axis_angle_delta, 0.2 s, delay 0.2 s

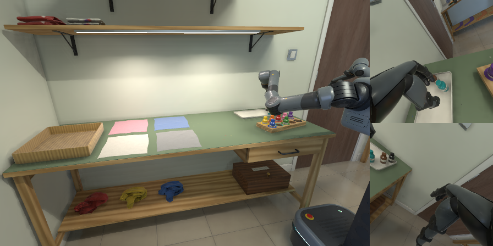R 520 -249 205, 0 0 -100, 100 0 0, 96, tips 17 -13 122, 29 106 123, 6 107 125, -18 107 121. L 666 173 135, -1 -1 -100, -58 82 0, 39, tips 16 -19 123, 26 -75 124, 6 -75 125, -13 -40 66. Base. Camera -601 1061 489, 92 -16 -36, -17 -98 -2

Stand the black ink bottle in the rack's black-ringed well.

right position: 0.0 0.0 0.0; rotation: 0.93 0.32 0.17 0.1
left position: 7.5 -5.4 -0.1; rotation: -0.05 -0.08 1.00 6.0; gripper: 4.0; thumb: 0.0 0.0 0.0; index: 0.0 0.0 0.0; middle: 0.0 0.0 -0.1; ring: 0.0 0.0 0.0
